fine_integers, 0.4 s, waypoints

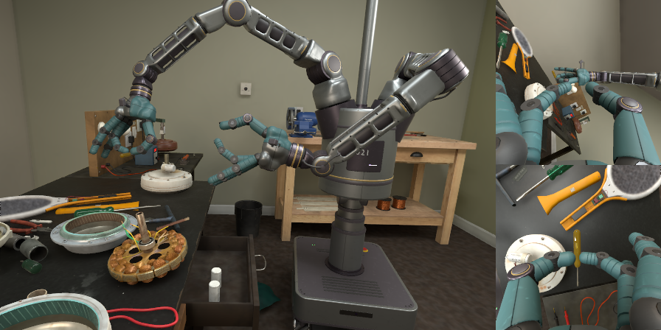R 438 -967 282, 37 -5 -93, -2 -100 4, 7, tips 0 -21 208, 37 125 232, 0 14 211, -37 125 232. L 507 -567 385, 0 -97 23, -35 21 91, 32, tips 0 32 232, 37 -164 206, 0 -29 234, -37 -164 206. Camera 1490 -345 496, -97 -13 -21, -14 99 4
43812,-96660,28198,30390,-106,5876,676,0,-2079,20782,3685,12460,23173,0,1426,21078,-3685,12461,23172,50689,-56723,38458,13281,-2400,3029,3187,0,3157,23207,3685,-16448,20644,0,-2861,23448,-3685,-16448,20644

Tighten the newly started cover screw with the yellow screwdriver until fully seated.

44456,-87386,32584,31928,2118,7237,0,0,-1379,20387,3685,12524,23158,0,380,20520,-3685,12525,23157,49155,-60940,38514,13322,-2315,3132,3182,0,3195,23210,3685,-16424,20567,0,-2874,23487,-3685,-16423,20568
